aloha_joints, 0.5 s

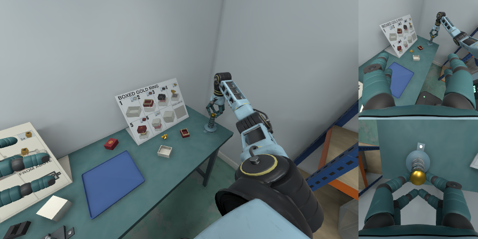R joints 41 64 -6 57 -129 107 142, 424 -641 117, 0 0 -100, 99 17 0, 24, tips 18 -20 132, 19 20 131, -19 6 127, -19 -7 127. L joints 48 31 -6 137 -91 88 -71, 368 56 391, 32 -86 -40, -89 -41 17, 112, tips 19 66 131, 19 -66 131, -19 -66 131, -19 66 131. Torso joints 701. Base. Camera 116 -60 563, 58 -52 -63, -67 -74 0
[0.835, 0.539, -0.108, 2.399, -1.586, 1.541, -1.238, 1.00, 0.019, 0.066, 0.131, 0.019, -0.066, 0.131, -0.019, -0.066, 0.131, -0.019, 0.066, 0.131, 0.709, 1.113, -0.104, 0.993, -2.246, 1.869, 2.476, 0.21, 0.018, -0.020, 0.132, 0.019, 0.020, 0.131, -0.019, 0.006, 0.127, -0.019, -0.007, 0.127, 0.701, 0.000, 0.000, 0.000]

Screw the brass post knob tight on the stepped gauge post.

[0.834, 0.539, -0.109, 2.399, -1.587, 1.541, -1.237, 1.00, 0.019, 0.066, 0.131, 0.019, -0.066, 0.131, -0.019, -0.066, 0.131, -0.019, 0.066, 0.131, 0.640, 1.107, -0.014, 1.037, -2.270, 1.896, 2.897, 0.08, 0.018, -0.007, 0.127, 0.019, 0.002, 0.125, -0.019, 0.003, 0.126, -0.019, -0.003, 0.126, 0.702, 0.000, 0.000, 0.000]
